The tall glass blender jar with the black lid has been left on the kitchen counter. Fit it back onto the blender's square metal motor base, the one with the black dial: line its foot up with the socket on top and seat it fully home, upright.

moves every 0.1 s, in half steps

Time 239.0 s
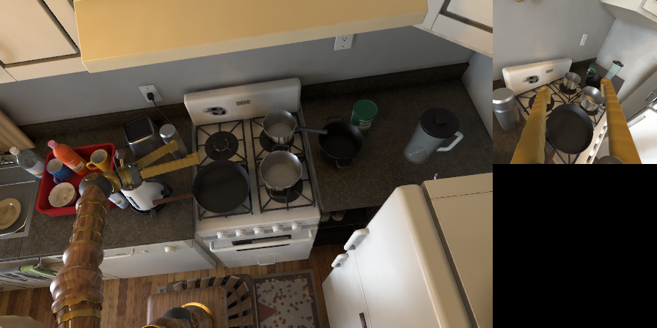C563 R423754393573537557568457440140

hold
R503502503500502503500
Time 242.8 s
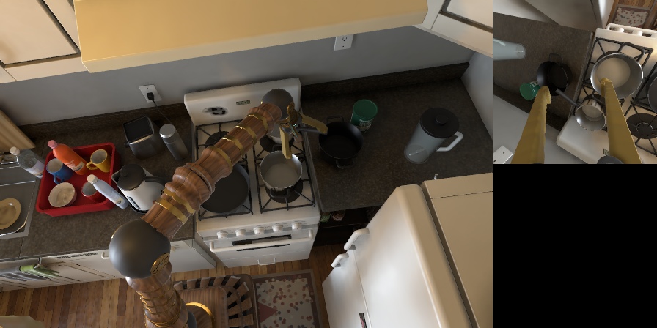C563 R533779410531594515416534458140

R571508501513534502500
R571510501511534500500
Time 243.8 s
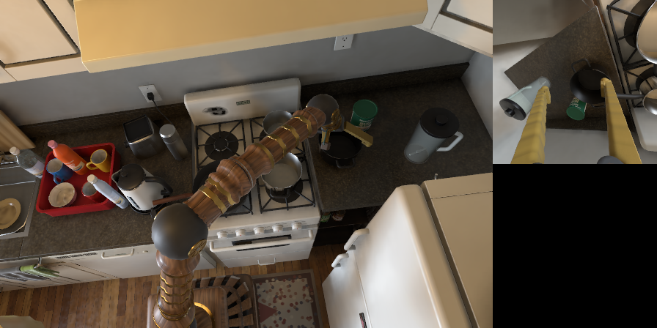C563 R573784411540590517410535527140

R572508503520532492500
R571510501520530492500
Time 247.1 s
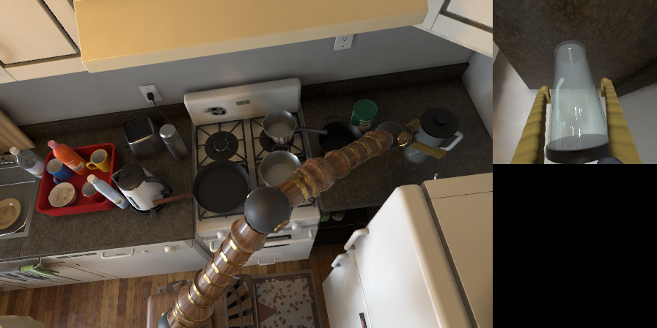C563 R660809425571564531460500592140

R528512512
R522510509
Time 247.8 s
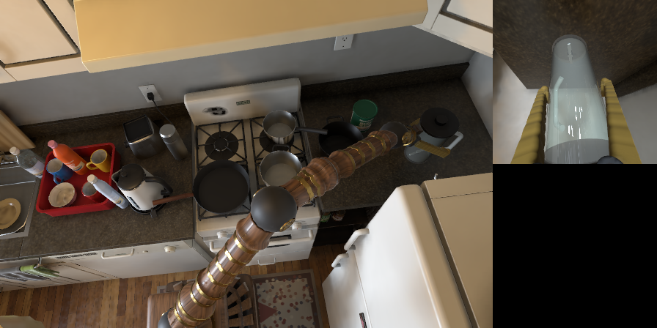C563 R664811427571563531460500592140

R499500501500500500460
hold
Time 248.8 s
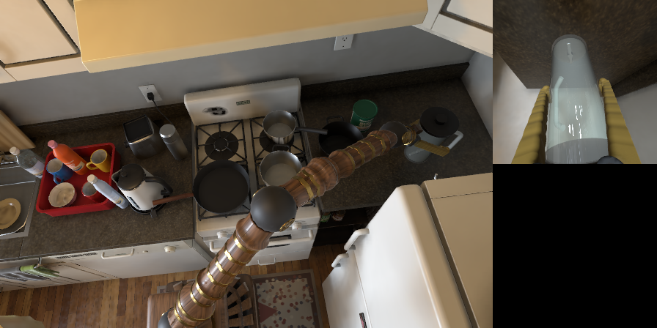C563 R664810427571563531460500592130

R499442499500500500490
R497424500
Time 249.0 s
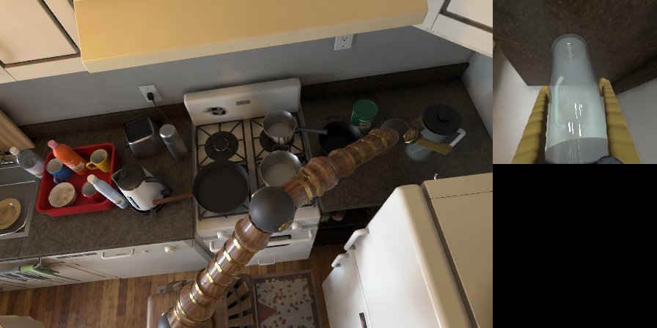C563 R664806427571563531460500592132

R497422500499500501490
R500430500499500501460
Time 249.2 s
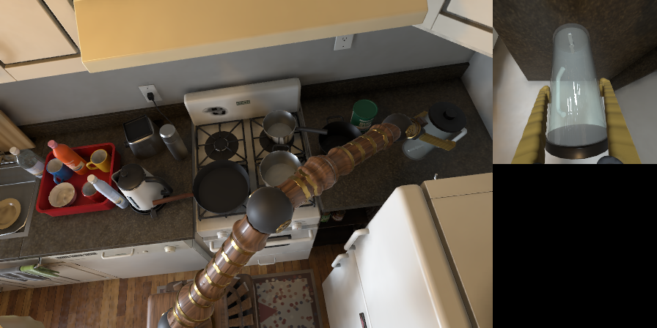C563 R664798427572562531460500592133

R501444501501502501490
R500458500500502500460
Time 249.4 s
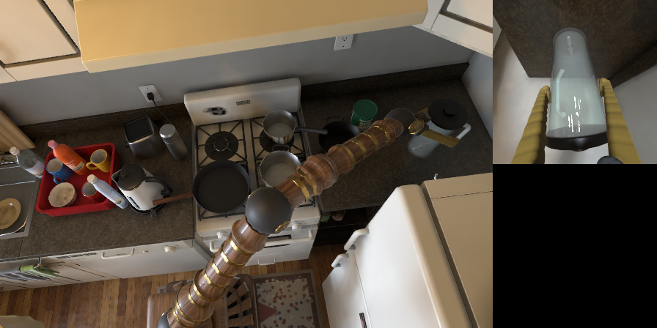C563 R664790427571563531460500592134

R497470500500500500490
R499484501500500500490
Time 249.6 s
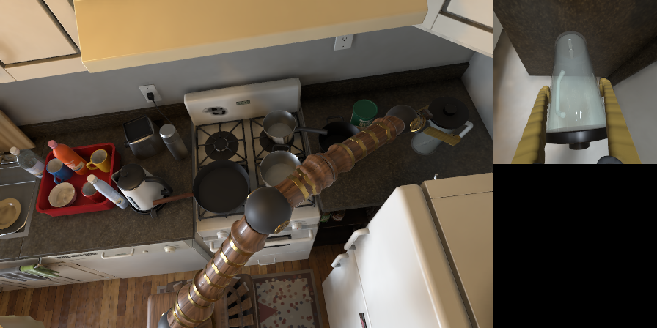C563 R664787427571563531460500592134

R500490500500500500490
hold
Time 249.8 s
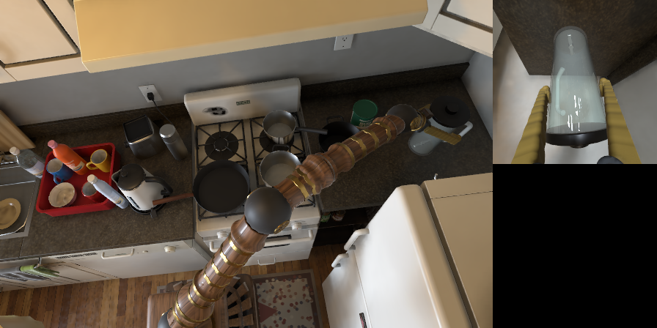C563 R664786427571563531460500592134

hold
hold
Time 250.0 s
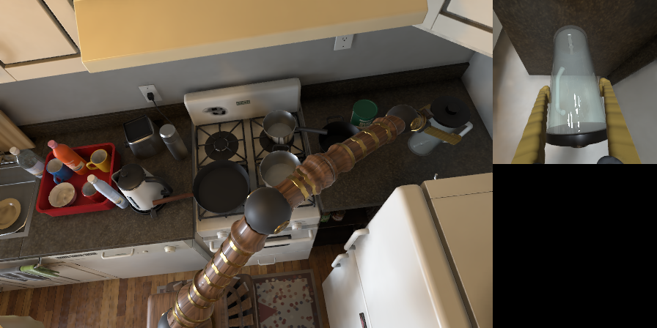C563 R664786427571563531460500592133

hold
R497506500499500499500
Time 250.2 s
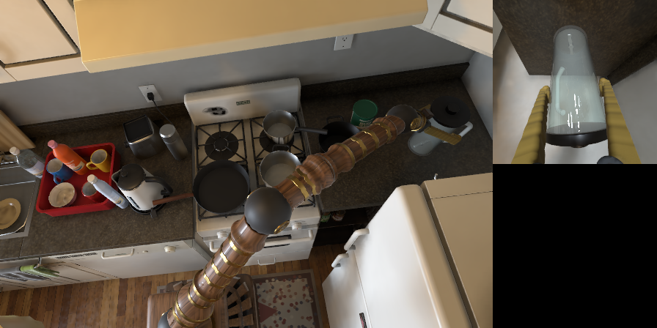C563 R664786427571563531460500592133

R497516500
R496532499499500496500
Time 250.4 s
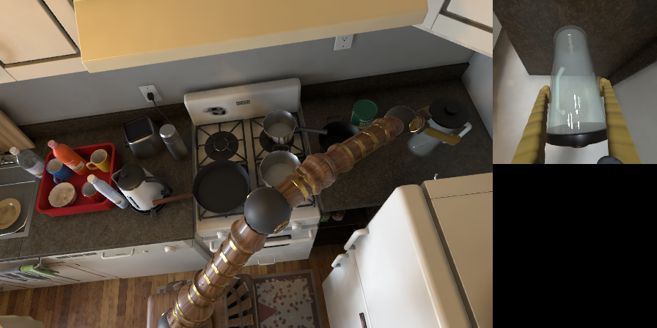C563 R664788427572562531460500592133

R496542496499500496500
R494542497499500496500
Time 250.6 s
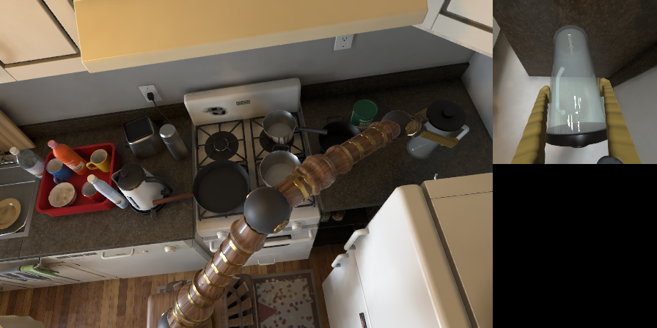C563 R664793427574560531460501592133

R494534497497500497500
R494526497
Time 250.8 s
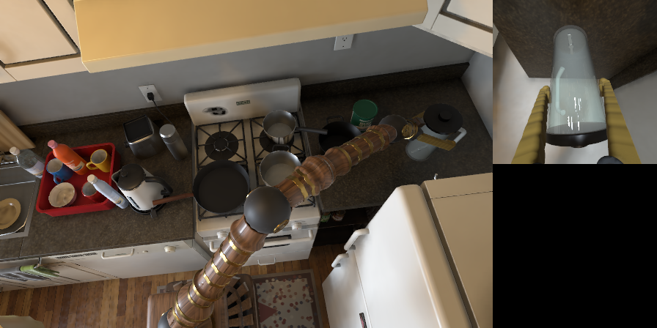C563 R663797426574559531460502592133

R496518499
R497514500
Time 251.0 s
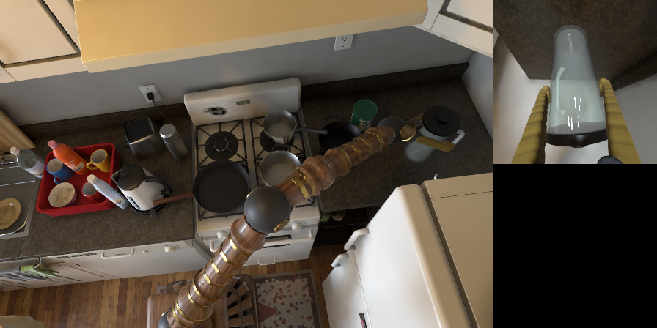C563 R663800426575559530460503592133

R500514500500500500510
R500508500
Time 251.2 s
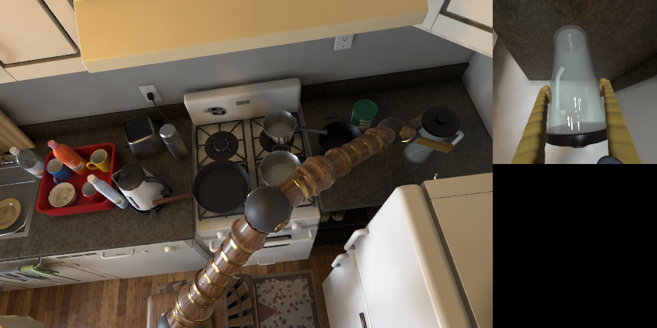C563 R663802426575559530460503592133

hold
hold
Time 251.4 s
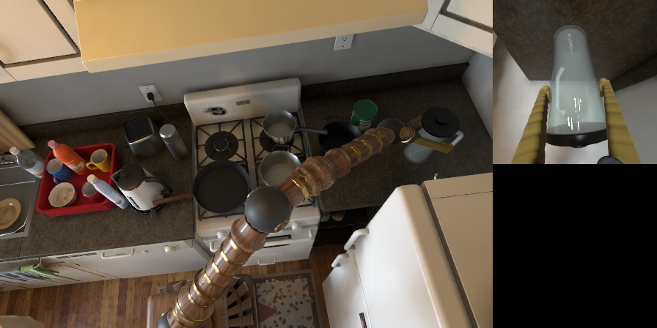C563 R663802426575559531460503592135

hold
hold
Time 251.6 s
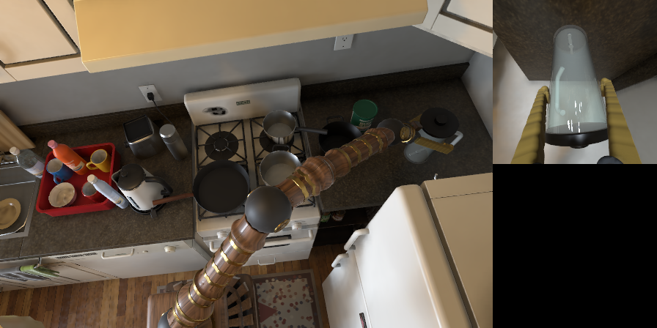C563 R663802426575559531460503592140

hold
hold
R497510500500500503500
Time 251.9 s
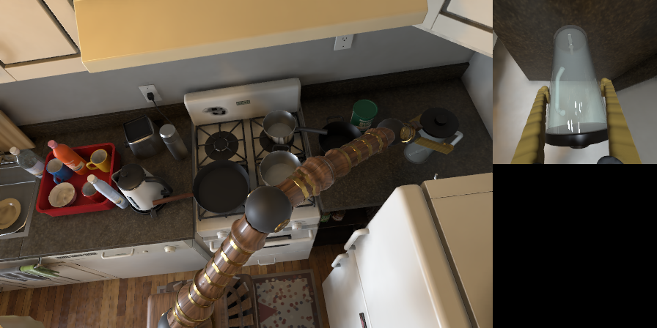C563 R663802426575559531460503592140

R494522500
R496530501501500504500
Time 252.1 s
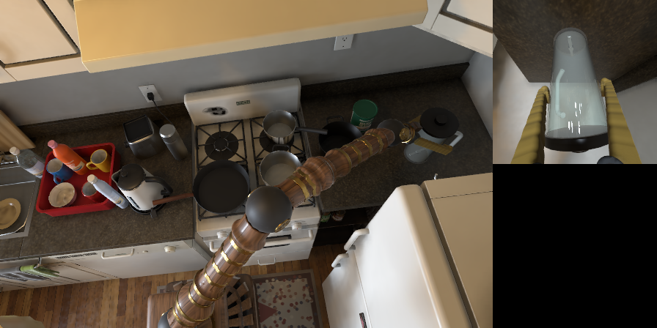C563 R662804426574560531460502592140

R500530503501500507500
R503528503
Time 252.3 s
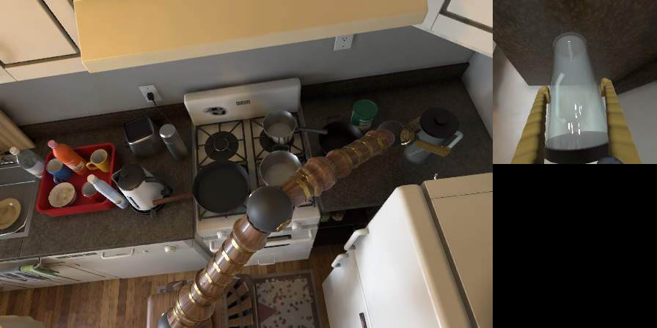C563 R662808426572562531460501592140

R504522504500500503500
R503510503500500503500
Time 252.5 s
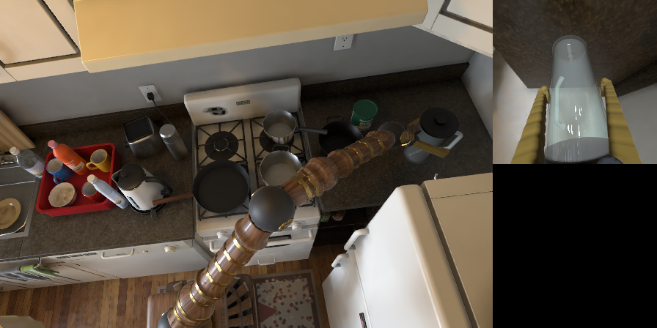C563 R663811427572563531460500592140

hold
hold
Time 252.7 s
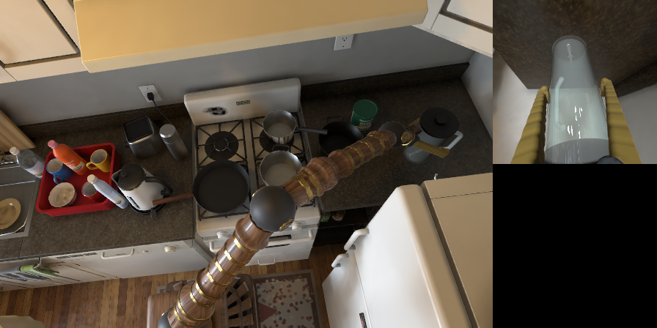C563 R663811427571563531460500592140

R500502500500500500460
R500500500500500500460
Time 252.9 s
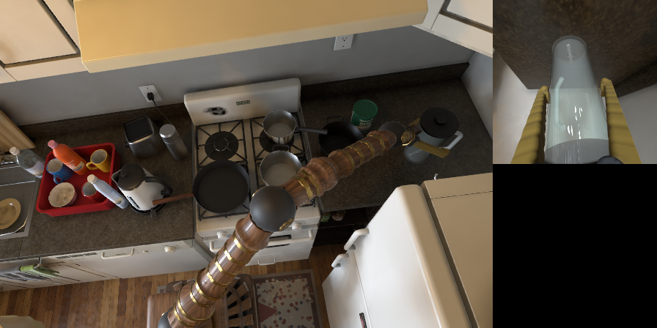C563 R663811427571563531460500592140

R500500500500500500460
hold
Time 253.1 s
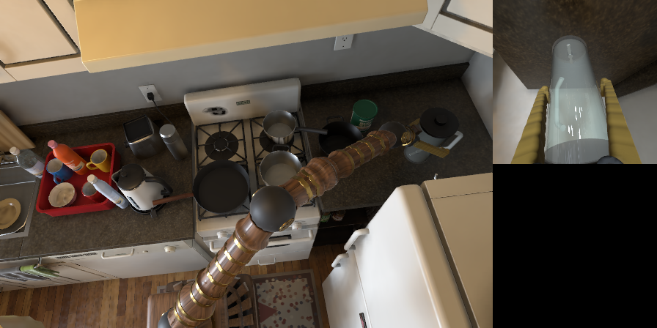C563 R663811427571563531460500592136

R499500501500500500460
R499500501500500500490
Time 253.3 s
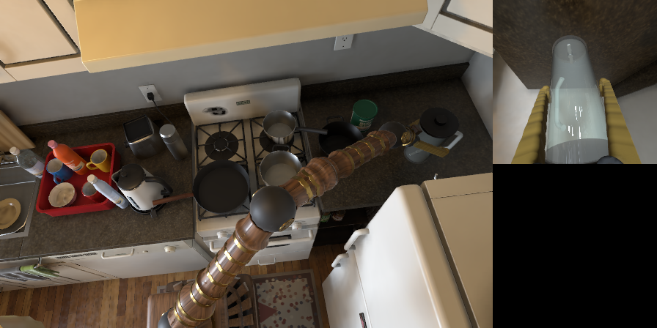C563 R663811427571563531460500592132

R499500501500500500490
R499500501500500500490
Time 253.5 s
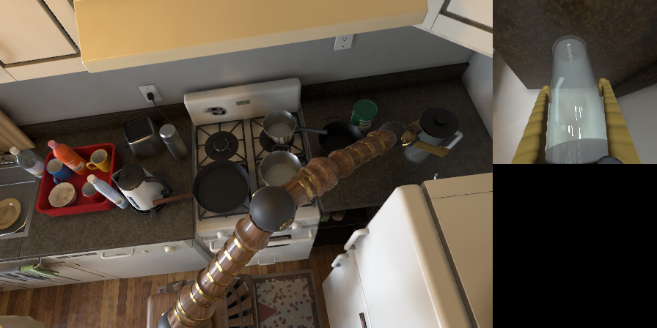C563 R663811427571563531460500592130

R500500500500500500490
R500492500500500500490
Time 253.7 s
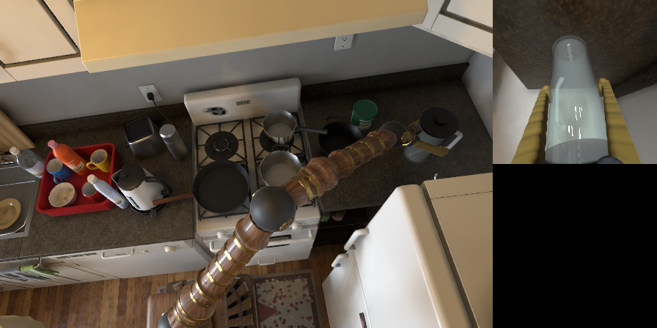C563 R663811427571563531460500592130

R500482500
R499460501
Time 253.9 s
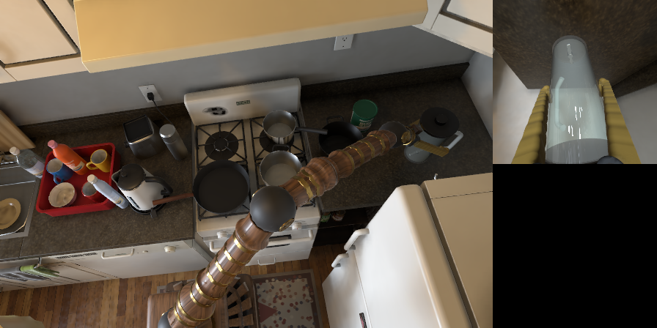C563 R663810427571563531460500592129

R499442501
R497426500
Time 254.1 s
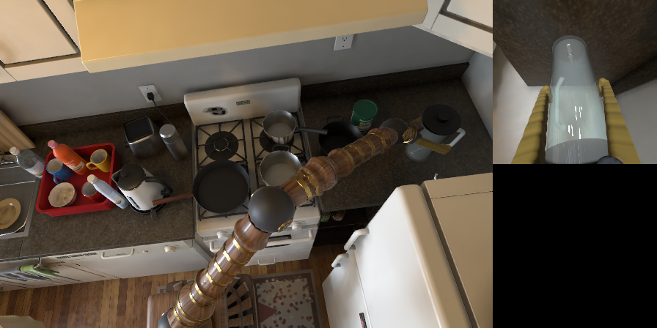C563 R663804427571563531460500592129

R499420499
R497426500
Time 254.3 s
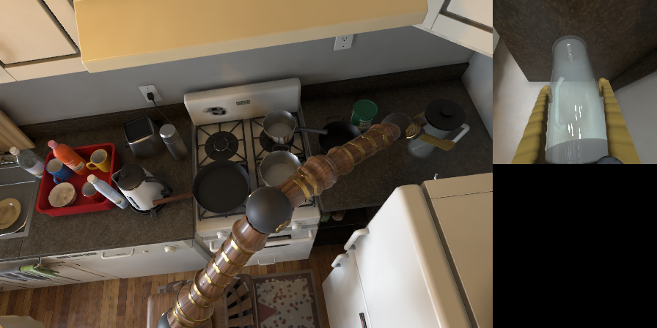C563 R663798427571563531460500592129

R499442501
R500456500
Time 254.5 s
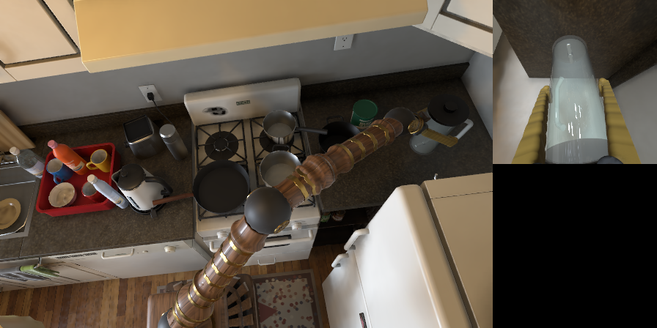C563 R663791427571563531460500592129

R500470500
R500484500
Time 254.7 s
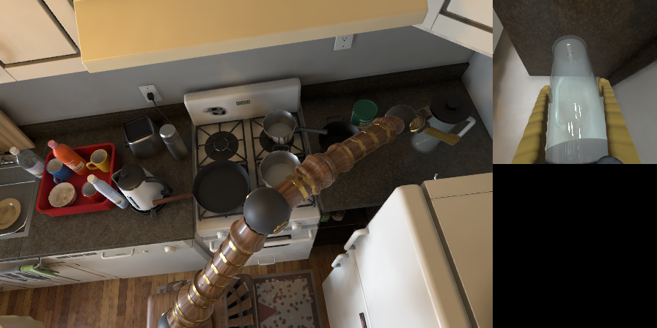C563 R663787427571563531460500592129

hold
hold
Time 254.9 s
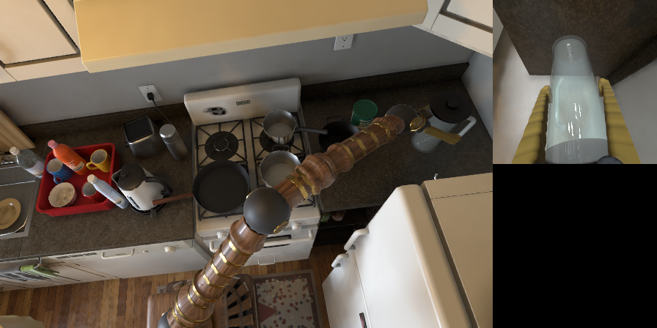C563 R663786427571563531460500592129

R489490500
R477482497
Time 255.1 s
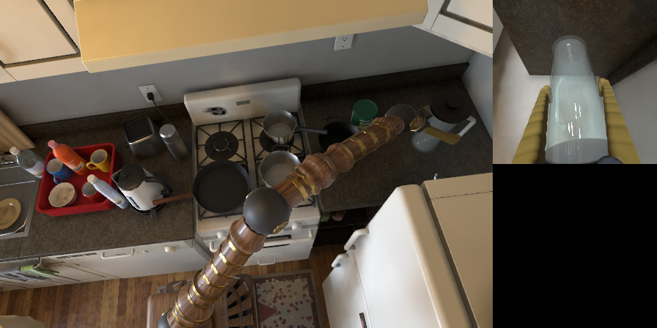C563 R662786427571563531460500592129

R463470494
R449462494
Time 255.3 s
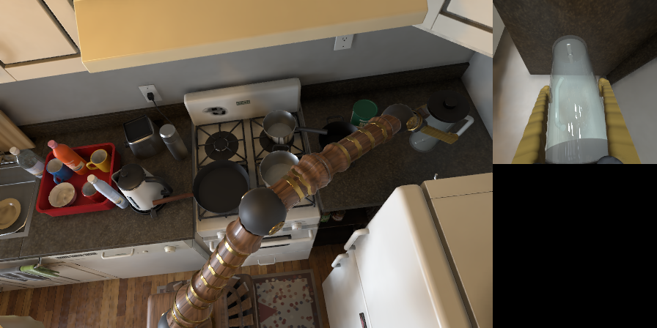C563 R659783426572563531460500592129

R432450493
R420442489
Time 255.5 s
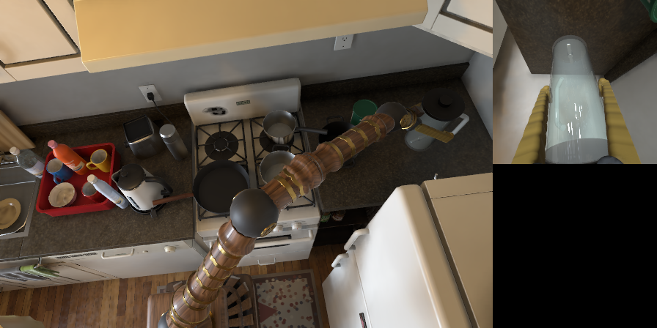C563 R652778425572562531460500592129

R413436487
R410434487
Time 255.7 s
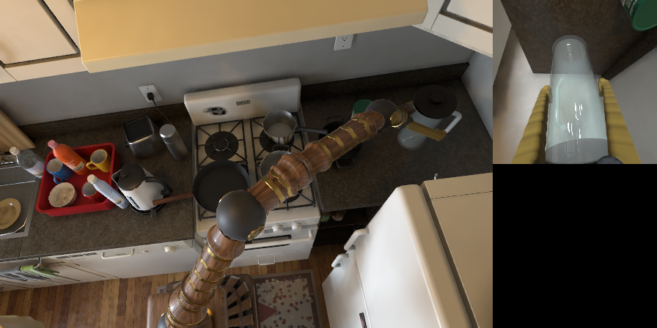C563 R645773424572562531460500592129

R408434489
R408434489
